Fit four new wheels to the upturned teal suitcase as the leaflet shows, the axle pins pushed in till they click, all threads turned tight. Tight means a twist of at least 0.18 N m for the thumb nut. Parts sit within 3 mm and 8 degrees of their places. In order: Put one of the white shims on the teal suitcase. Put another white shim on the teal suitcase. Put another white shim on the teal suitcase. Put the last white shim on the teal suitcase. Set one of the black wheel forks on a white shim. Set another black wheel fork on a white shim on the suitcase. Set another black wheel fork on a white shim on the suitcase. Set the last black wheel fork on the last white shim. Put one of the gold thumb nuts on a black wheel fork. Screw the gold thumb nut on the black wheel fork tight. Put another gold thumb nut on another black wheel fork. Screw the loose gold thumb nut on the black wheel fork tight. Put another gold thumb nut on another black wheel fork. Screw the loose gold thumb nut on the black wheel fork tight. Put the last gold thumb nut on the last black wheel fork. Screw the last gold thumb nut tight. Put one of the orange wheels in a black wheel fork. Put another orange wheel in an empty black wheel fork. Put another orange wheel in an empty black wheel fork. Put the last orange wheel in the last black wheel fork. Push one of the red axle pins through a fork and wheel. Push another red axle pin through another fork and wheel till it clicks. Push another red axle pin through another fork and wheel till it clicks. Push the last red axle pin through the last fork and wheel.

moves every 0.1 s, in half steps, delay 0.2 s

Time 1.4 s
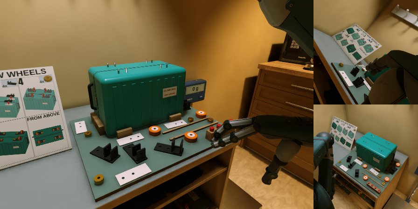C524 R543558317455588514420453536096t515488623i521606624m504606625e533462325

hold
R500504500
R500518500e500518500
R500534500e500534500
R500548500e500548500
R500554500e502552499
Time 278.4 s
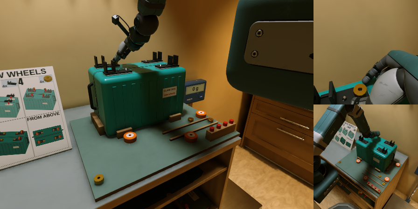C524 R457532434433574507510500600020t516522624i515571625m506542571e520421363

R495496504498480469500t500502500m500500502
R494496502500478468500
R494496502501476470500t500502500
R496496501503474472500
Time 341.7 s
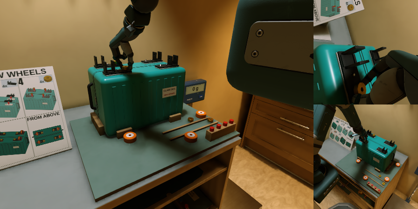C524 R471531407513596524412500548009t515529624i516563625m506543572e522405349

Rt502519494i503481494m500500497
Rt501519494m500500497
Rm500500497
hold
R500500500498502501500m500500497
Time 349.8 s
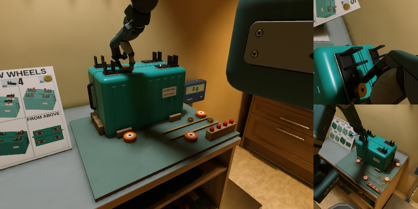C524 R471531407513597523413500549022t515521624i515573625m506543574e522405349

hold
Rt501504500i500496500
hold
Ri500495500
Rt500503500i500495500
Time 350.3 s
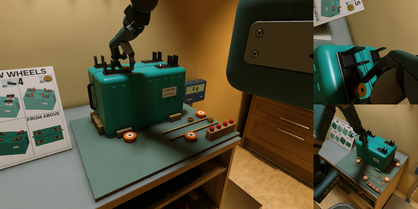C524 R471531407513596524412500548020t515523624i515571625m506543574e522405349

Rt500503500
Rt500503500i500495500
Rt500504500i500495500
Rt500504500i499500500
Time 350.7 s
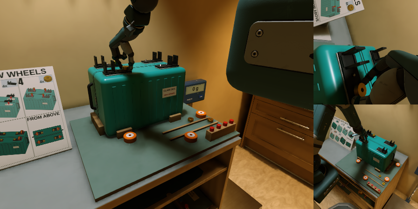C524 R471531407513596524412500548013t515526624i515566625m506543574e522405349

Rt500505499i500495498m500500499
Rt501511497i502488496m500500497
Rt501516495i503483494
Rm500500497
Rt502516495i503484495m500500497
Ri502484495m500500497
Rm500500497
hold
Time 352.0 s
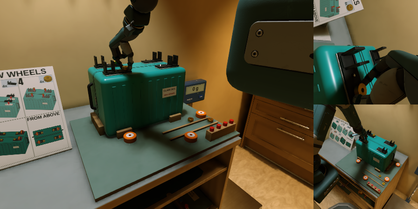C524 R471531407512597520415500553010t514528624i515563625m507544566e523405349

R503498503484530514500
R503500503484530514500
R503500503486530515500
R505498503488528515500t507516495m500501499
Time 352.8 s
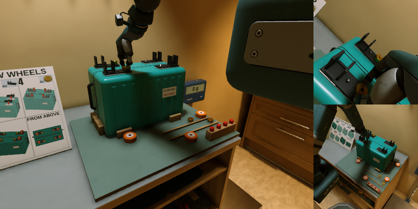C524 R471531407497600497441500580010t514529624i515563625m507545563e524405350

R503500501496512508500
R504500501491526516500
R505500503489532518500
R507500502490530520500
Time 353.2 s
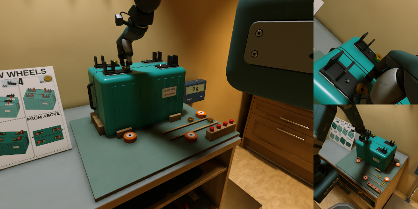C524 R471531407493600496446500584010t515529623i515563625m507546563e524405351

R507500502491530522500
R507500502491530522500
R506500500493530523500
R508502499493528523500
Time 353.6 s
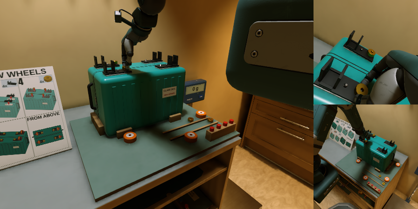C524 R471531407477597492465500594010t513529623i515563625m507546563e525405351

R506502500496518514500
Rt509515496i502485495
hold
R505500503
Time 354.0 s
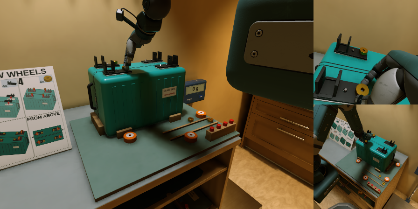C524 R471531407463593492480500598010t512530623i515563625m507546563e525406352

Rt507511498i501488497
Rt502504499i500496499
Rt500499500i500501500
Rt500497500i500503500
R503500501t500495500i500505500
Rt502493501i500507500m500499505
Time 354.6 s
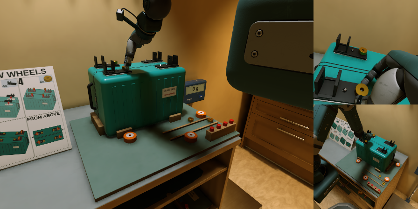C524 R472531407464593492480500598013t512528623i515566625m507546563e525406352

Rm500498507
Rt503497501m500498507
Ri500501500m499500506
Rm499500505
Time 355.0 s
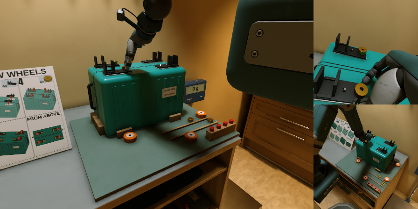C524 R472531408463593492480500598022t514521624i515572625m507544569e525406352

hold
Rm500500502
hold
R500498500
R500490500
R500480500
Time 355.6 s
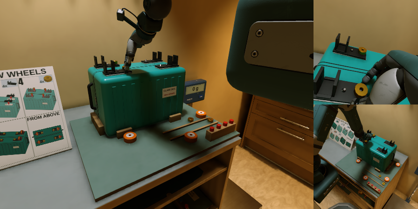C524 R472531408463593492480500598022t515521624i515573626m506543574e525405352

R500470500
R500464500
R500476500
hold
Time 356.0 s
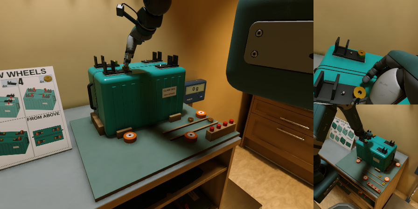C524 R472526408463593493480500598022t515521624i515573626m506543574e527402349

R500498500
hold
hold
Rt515506500i500511500m500499504
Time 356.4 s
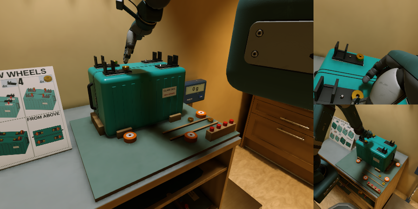C524 R472524408463593492480500598022t515521624i515573626m506543574e528401348

Rt540525493i500534496m499509530
Rt551545478i504553485m497551551
Rt537560462i508553477m498596532
Rt504562455i509535478m499595501
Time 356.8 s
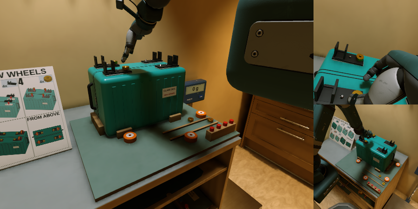C524 R472524408463593492480500598021t542534623i515595625m505545593e528401348

Rt492541468i508518485
Rt488520485i504505495
Rt491504500i503497503m501500500
Rt493494510i502488511m501451519
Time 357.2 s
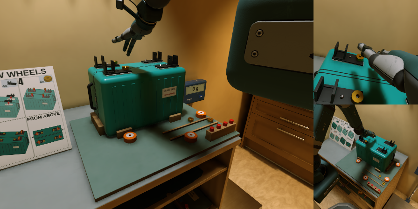C524 R472524408463593493480500598028t563600576i525640600m504645610e528401348

Rt489486516i502477517m501404498
Rt482480516i502480514m501404458
Rt478484510m501443442
Rt485490504i501492504
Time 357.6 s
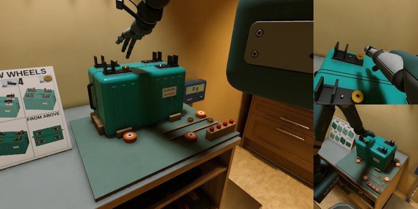C524 R472524408463593493480500598000t551593588i528624614m505573621e528401348

Rt492496501i500493503
Rt499497500m500500493
R504500494m500501495
R525502468503494495500
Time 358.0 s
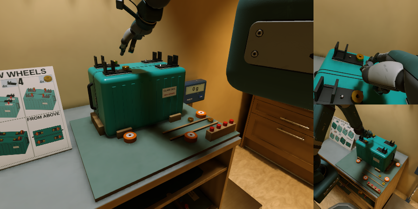C524 R472524408463593493480500598000t533580594i529612620m506540569e528401348

R549504439504486488500t500499500
R560510423505482484500
R560518421505480484500
R553532425502480482500
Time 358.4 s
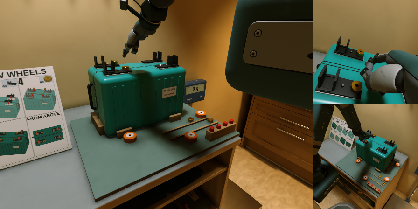C524 R479525399469595493474499597000t533578594i529610621m506541564e531397345

R546548430502478480500
R535568442502476480500
R526584458502476480500
R513594477500476481500
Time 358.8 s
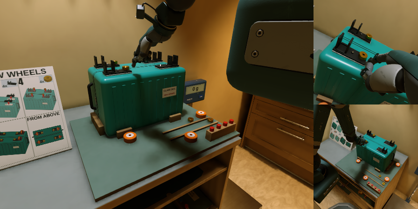C524 R491533384483598492459500591000t533578594i529610621m506541564e529398346

R505598490500478481500
R499602498499480484500
R496600501499482485500
R495598504501486489500
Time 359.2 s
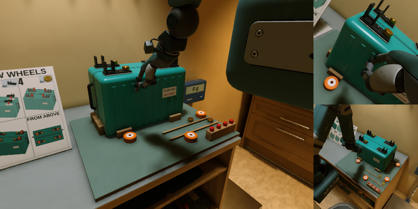C524 R494553380498600491445507583000t533578594i529610621m506541564e519414356

R496594506499488492500
R497584505500492494500
R499570503
R501540502500498500500
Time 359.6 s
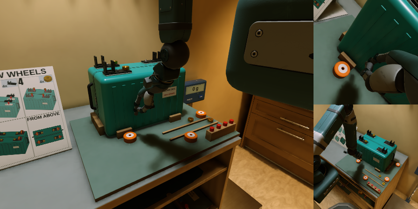C524 R493574381507599490438512577000t533578594i529610621m506541564e512432364

hold
hold
R500498500500500500500
R500502500
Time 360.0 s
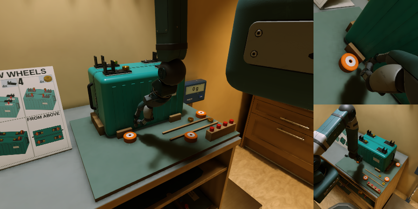C524 R493581381508599490437512576000t533578594i529610621m506541564e511437365

R500514500
R500526500
R500528500
R500524500
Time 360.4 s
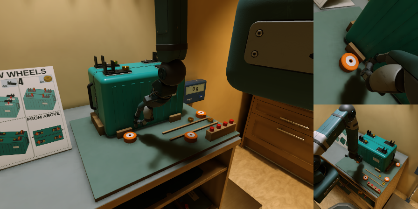C524 R493583381508599490437513576000t533578594i529610621m506541564e511440366

R500520500
R499514498
R490508489500496500500
R482502479500492500500
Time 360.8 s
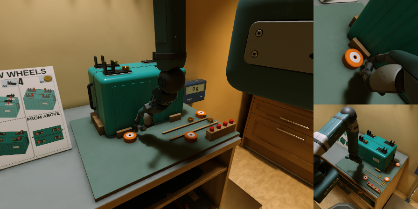C524 R493588381508599490437513576000t533578594i529610621m506541564e510444367

R478500472500490500500
R475500470500490500500
R475500470500490500500
R478500474500490500500
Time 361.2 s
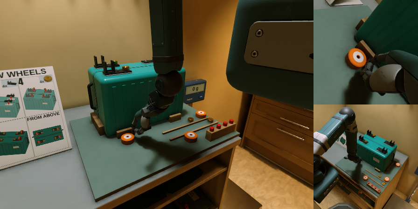C524 R490588376509599491433513573000t533578594i529610621m506541564e506444363

R485500482
hold
hold
hold
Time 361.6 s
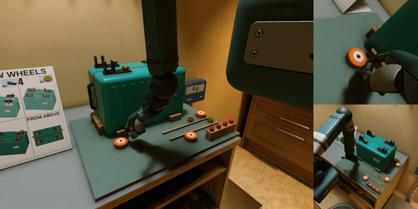C524 R486588372509599491429513569000t533578594i529610621m506541564e503444361

hold
hold
R497498499
hold
hold
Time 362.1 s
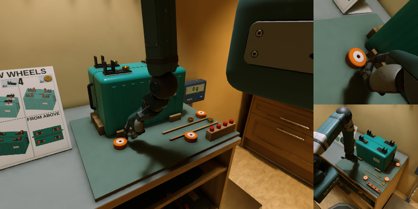C524 R486588372509599491429513569000t533578594i529610621m506541564e503444361

R500500500
hold
R504498501
R529480505499506498500
R559464512497514497500
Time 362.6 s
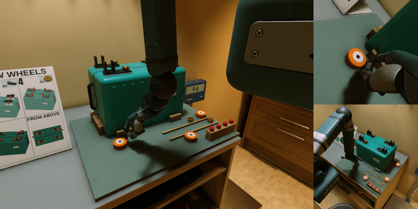C524 R486588372509599491429513569000t533578594i529610621m506541564e503444361

R583466514494520496500
R596478514494524494500
R600486515494526494500
R604488515492528494500
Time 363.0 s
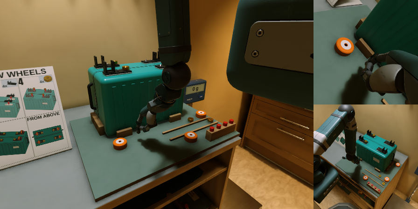C524 R501582374510599487439517577000t533578594i529610621m506541564e512437366

R604488515492530494500
R604488515492532496500
R603488516492532496500
R598490515492532496500
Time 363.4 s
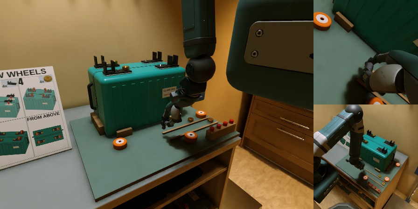C524 R522579377510597479458523588000t533578594i529610621m506541564e528434375

R590496512492530496500
R575502509493524498500
R546502505495514497500
hold
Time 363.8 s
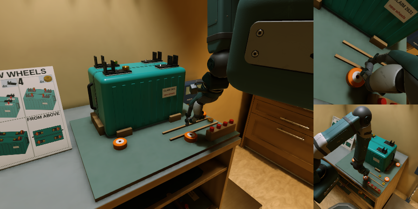C524 R540578379506596472478529593000t533578594i529610621m506541564e544432380

hold
R503500501
hold
hold
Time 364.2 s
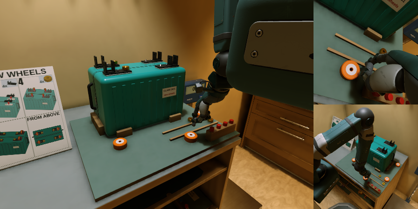C524 R542578379506595471480530593000t533578594i529610621m506541564e546432380

hold
R501500502
hold
hold
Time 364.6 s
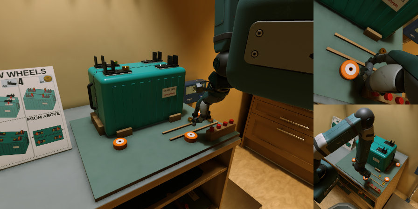C524 R542578380506595471480530593000t533578594i529610621m506541564e546432380

hold
R502514499
R502528499
R500530500
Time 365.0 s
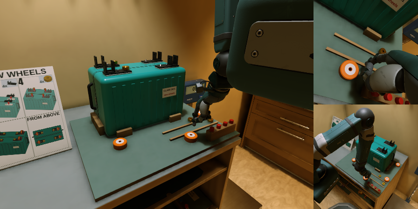C524 R543579380506595471480530593000t533578594i529610621m506541564e546433381

R499524503
R500518500
R499514496
R492508484503498501500
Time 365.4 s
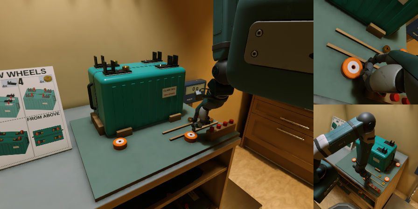C524 R543585380506595471480530593000t533578594i529610621m506541564e546439383

R485502469502494499500
R483500461500490500500
R482500460500488500500
R480500460500488500500
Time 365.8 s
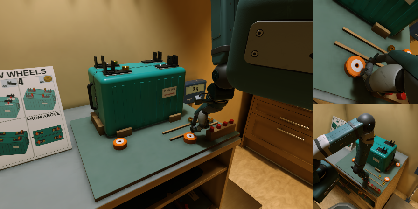C524 R540586375507596472476529593000t533578594i529610621m506541564e542441382

R481500462500490500500
R488500477500494500500
R494500489
hold
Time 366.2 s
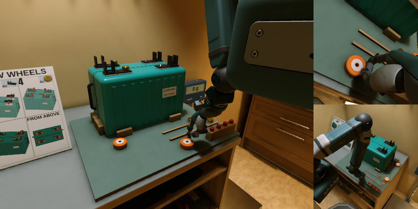C524 R537586368509596473469529591000t533578594i529610621m506541564e537443381

hold
hold
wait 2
R497500499
hold
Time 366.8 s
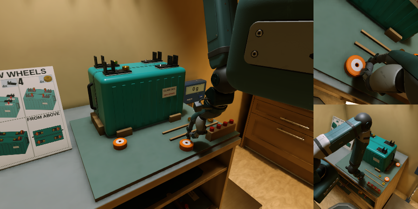C524 R537586367509596472469529591000t533578594i529610621m506541564e536443381

hold
hold
R518480521500508500500
R536462545502516499500
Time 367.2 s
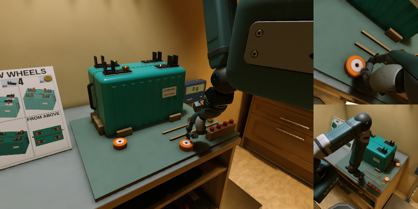C524 R537586367509596472469529591000t533578594i529610621m506541564e536443381

R553464562504524501500
R561478568504526501500
R564488571504526501500
R566492571504526501500
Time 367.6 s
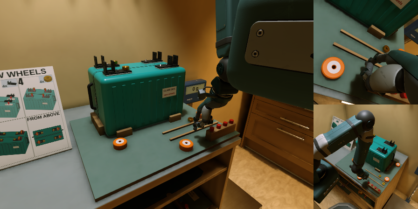C524 R546579379505596474483527595000t533578594i529610621m506541564e549434382

R566494571504524501500
R564494565504520501500
R557494557504516499500
R548494547504512499500
